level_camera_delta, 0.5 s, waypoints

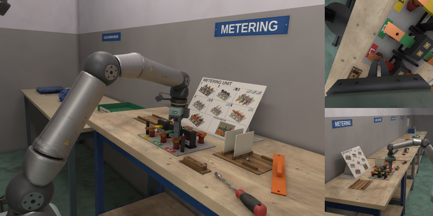R 73 319 994, 0 100 0, 31 0 95, 9. Base. Camera 385, 1 21 98, 100 -4 0

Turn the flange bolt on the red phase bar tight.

R501500500499628500491 B500500500
